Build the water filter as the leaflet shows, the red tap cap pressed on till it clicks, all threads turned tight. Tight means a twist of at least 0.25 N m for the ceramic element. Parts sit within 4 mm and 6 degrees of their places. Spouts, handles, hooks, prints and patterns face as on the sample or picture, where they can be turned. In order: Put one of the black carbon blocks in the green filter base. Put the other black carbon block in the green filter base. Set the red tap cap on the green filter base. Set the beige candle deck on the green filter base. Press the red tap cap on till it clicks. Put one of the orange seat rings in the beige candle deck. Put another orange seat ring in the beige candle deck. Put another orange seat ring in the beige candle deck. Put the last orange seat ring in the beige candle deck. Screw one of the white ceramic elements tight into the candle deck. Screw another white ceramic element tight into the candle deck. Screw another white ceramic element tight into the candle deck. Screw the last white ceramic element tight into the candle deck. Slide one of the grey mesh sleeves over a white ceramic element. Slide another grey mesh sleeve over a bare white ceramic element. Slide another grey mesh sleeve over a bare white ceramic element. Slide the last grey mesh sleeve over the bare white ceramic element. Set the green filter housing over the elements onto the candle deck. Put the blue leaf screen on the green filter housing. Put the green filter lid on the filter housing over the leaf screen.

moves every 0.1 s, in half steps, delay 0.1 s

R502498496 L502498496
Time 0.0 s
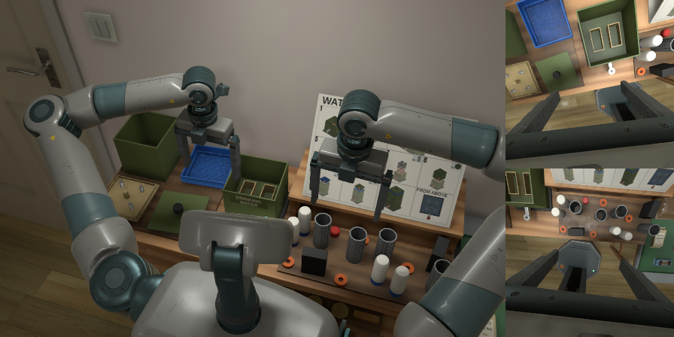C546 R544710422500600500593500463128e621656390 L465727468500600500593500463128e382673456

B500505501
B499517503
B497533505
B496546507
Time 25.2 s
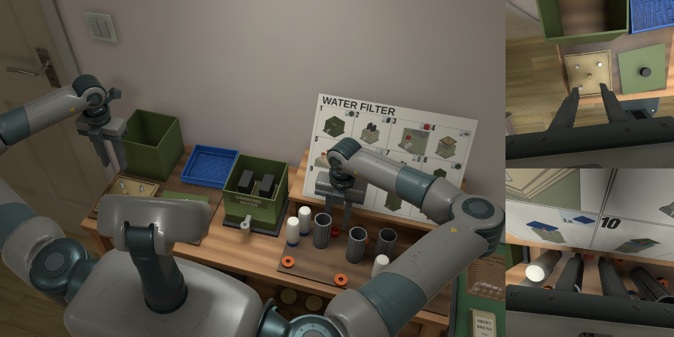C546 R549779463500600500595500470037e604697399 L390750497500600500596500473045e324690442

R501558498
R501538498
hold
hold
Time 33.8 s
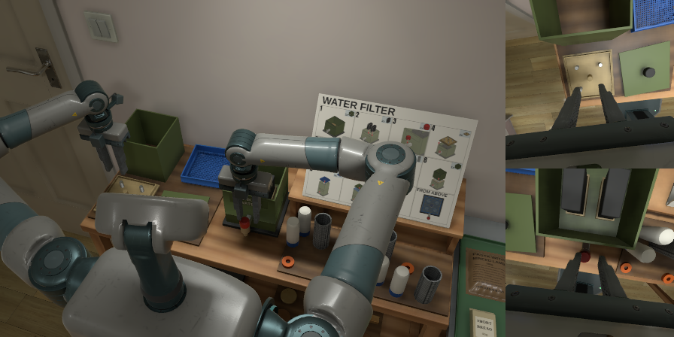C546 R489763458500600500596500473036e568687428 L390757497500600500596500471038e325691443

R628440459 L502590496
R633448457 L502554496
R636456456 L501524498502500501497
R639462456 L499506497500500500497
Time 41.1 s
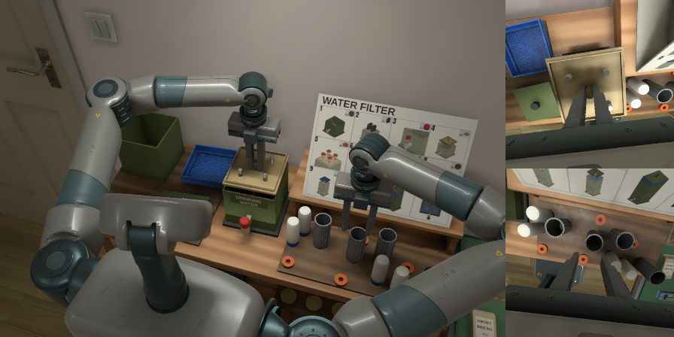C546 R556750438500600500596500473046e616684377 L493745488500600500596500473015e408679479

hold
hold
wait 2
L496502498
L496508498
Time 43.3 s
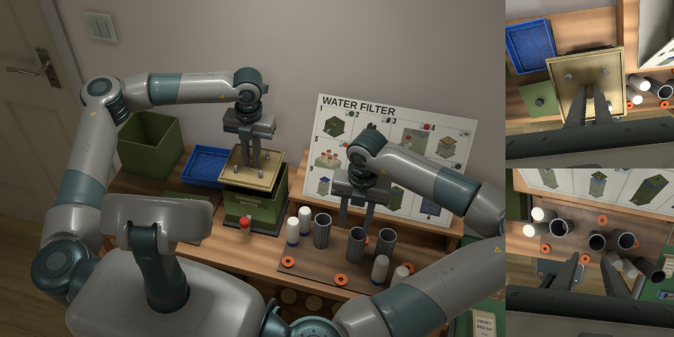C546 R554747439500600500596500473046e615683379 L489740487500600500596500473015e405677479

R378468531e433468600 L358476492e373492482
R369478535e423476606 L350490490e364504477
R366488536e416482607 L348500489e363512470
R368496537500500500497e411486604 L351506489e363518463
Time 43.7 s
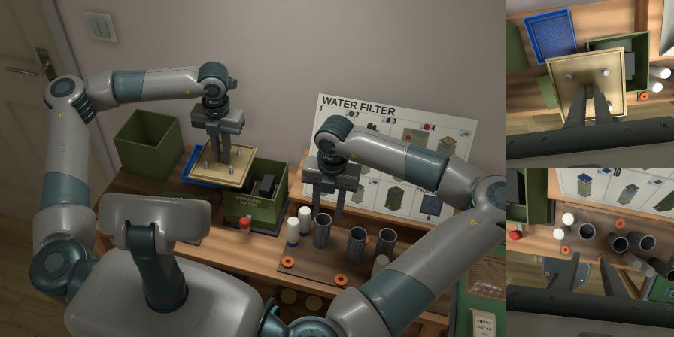C546 R535742444500600500596499473043e606677393 L467737487500600500596500473015e386674476

R369502535e405492601 L351512489e362524456
R367506534e402496594 L351516489e370524451
R367508534e397502592 L351522489
R367512534e394502585 L355528489
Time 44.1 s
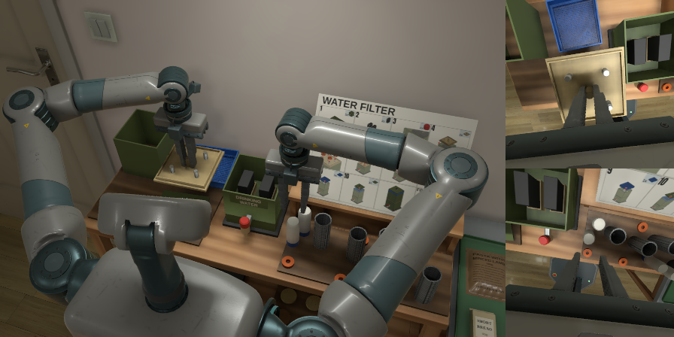C546 R515743450501600499596499473040e591674409 L444739486500600500596500473015e363677470

R369516535e393504578 L372532488
R374520533501500503497 L394534489
R390526530 L431526492
R410528523
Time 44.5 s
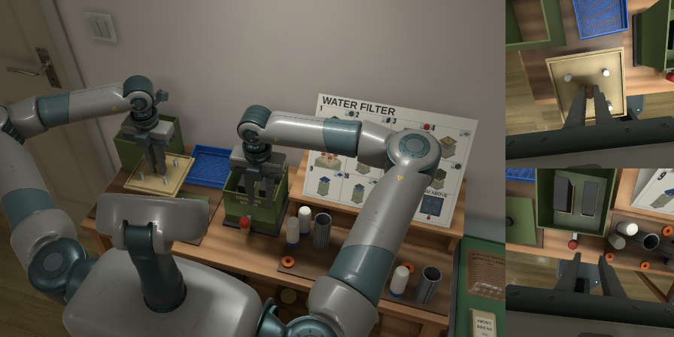C546 R494745456501600499596499473037e574674423 L423744485501600500596499473015e344682459

R442522514
L499498497
hold
hold
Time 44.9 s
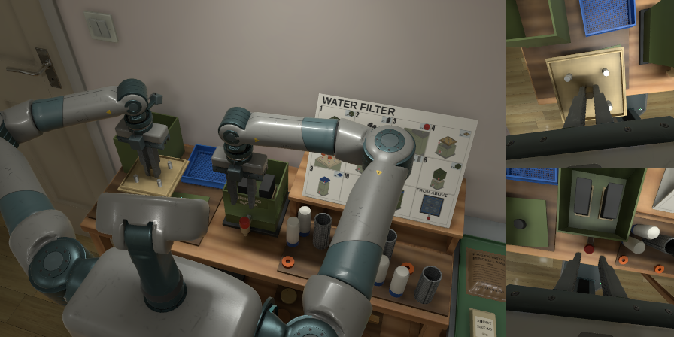C546 R484749459500600499596500473037e564677429 L421746484500600500596500473015e341684457

R499498497
hold
hold
hold
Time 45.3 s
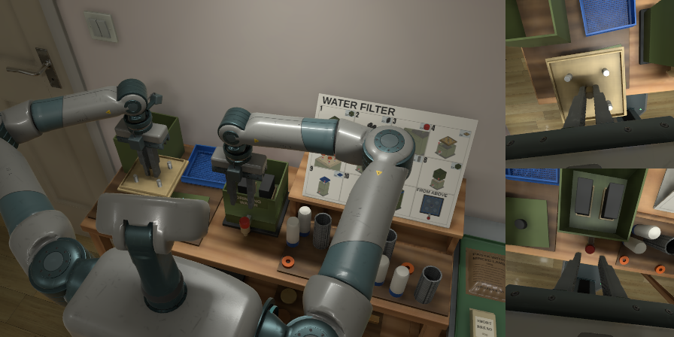C546 R484749459500600499596500473037e563677429 L421746484500600500596500473015e340684457

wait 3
R502498496 L505496496
hold
L506496497
hold
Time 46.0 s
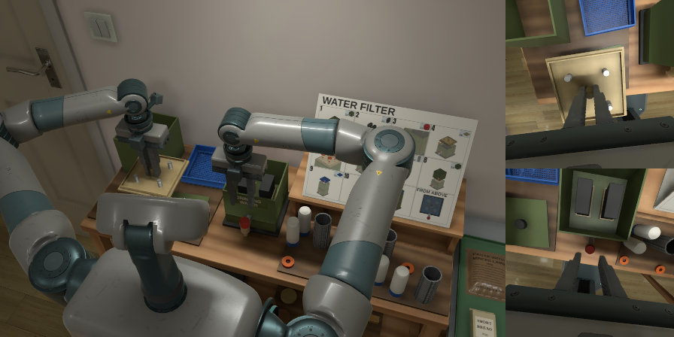C546 R484749459500600499596500473037e563677429 L421746484500600500596500473015e341684457

R502496496
hold
hold
R502518496503498499500
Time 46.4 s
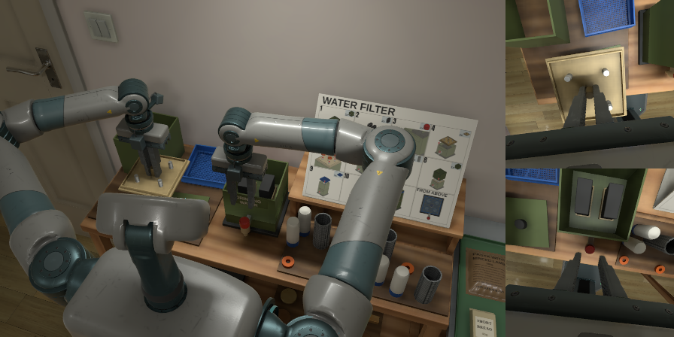C546 R484749459500600499596500473037e564677429 L421746484500600500596500473015e341684457

R502538496
R502562496
R502574496
R502582496
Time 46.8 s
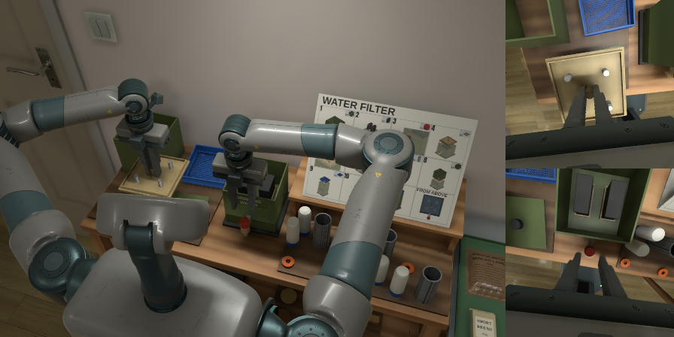C546 R484755459500600500596500473037e564680429 L421746484500600500596500473015e341684457

R502582496
R502572496
R502558496
R502536496
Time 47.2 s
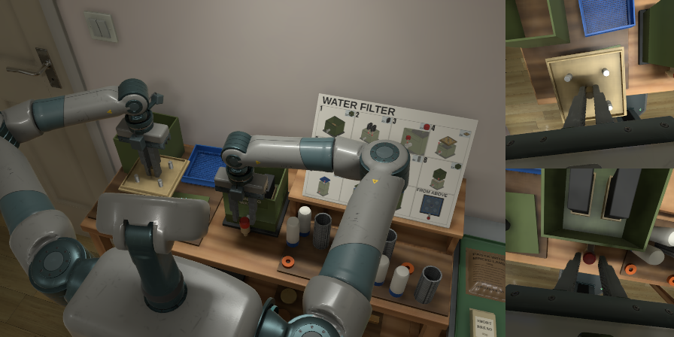C546 R484768459500600500596500473037e564688430 L421746484500600500596500473015e341684457

hold
hold
R499500497500500500463
hold
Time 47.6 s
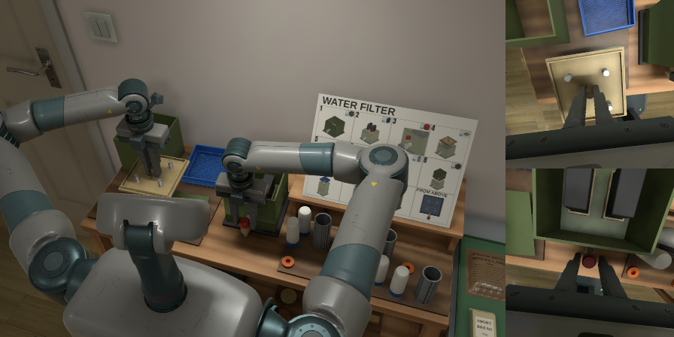C546 R484771459500600500596500473037e564691430 L421746484500600500596500473015e341684457

R501498498
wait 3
R501508498
R501516498
R502524496
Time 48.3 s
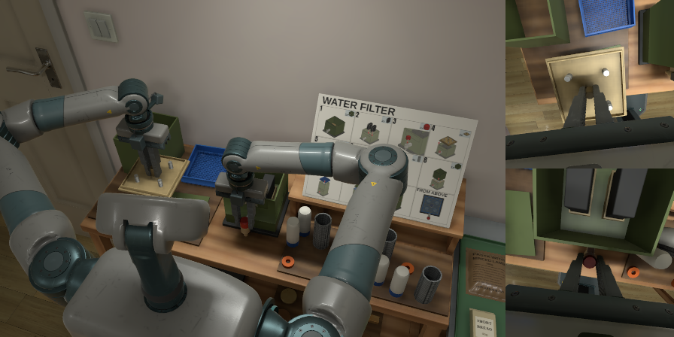C546 R484771459500600500596500473027e563691430 L421746484500600500596500473015e341684457

R502530496
R502534496
R502536496
Re494516503
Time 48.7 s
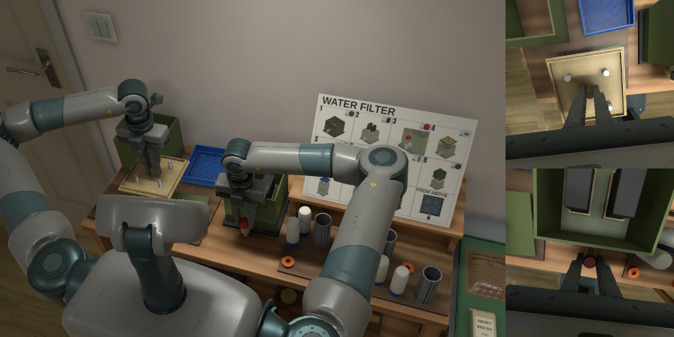C546 R484771459500600501596500473027e563692431 L421746484500600500596500473015e341684457

hold
hold
hold
hold
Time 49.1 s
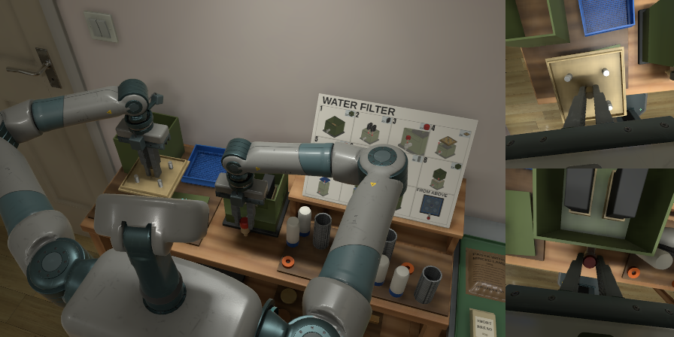C546 R484772459500600501596500474027e563691431 L421746484500600500596500473015e341683458

R504526497
R504516497
R504508497
R504502497
R502498496
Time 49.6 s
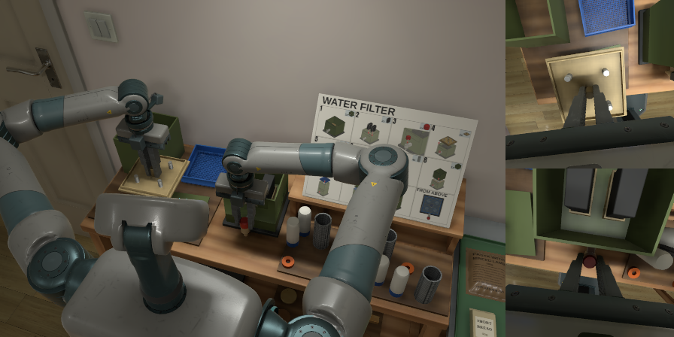C546 R484772459500600501596501474027e563691430 L421746484500600500596500473015e341684458

R501496498
R501494498
hold
hold
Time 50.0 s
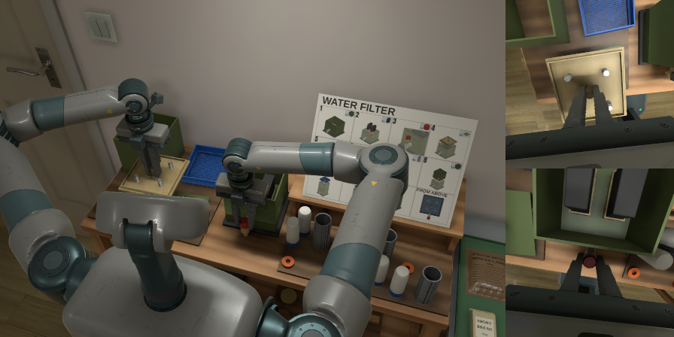C546 R484772459499600500596501474027e564691430 L421746484500600500596500473015e341683457

R501494498501500498510 L500498496
R503494499501500498509
hold
R502498496
R503496495
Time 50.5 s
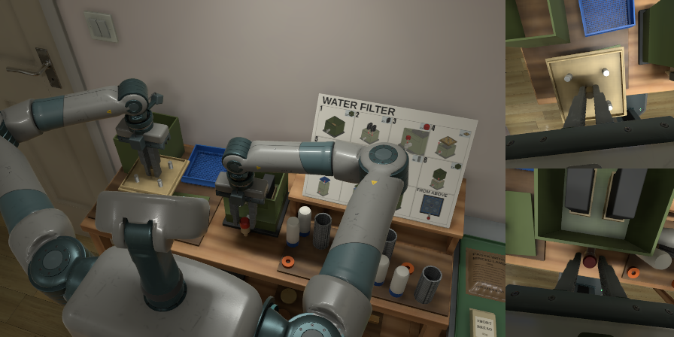C546 R484771459500600501596500474036e564690430 L421746484500600500596500473015e341683457

R505470496
R513440493
R542420486
R575418475500502500503 L505492496
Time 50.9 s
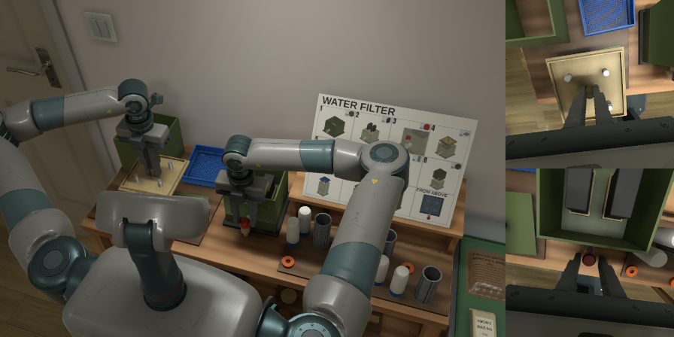C546 R485768459500600501596500474036e564688430 L421746484500600500596500473015e341683457

R608428466 L523474496
R624442461 L547456498
R635454458e611472419 L583450502
R638464457498500499500 L614458504
